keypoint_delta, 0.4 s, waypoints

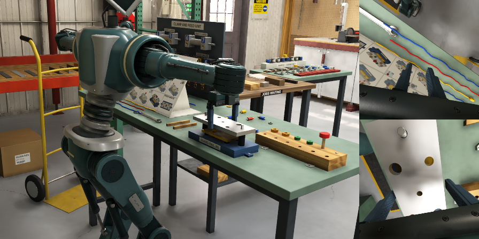R 172 421 1424, 2 100 -1, 81 -1 58, 106. L -250 327 1938, 0 100 0, -83 0 55, 31. Base. Camera 506, 1 28 96, 100 -3 0

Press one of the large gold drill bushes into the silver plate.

R503469501500499498499499500 L519502479492505490529496480 B500500500
